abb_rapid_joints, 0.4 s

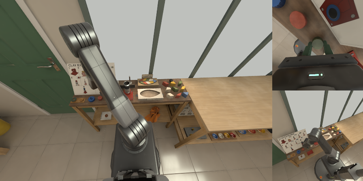R joints -40 48 101 0 31 165, 430 228 27, 0 0 -100, 82 -57 0, 39. Torso joints 478. Base. Camera -91 -2 717, 66 -3 -75, -4 -100 0
MoveAbsJ [-40.3,47.7,101.2,-0.1,30.8,165.1], vmax, fine, tool0;
g_MoveTo 39.4;
Set_torso [478.3];
Set_base [0.0,0.0,0.0];

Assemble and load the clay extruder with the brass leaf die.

MoveAbsJ [-39.4,43.1,101.5,-0.1,35.1,164.2], vmax, fine, tool0;
g_MoveTo 33.4;
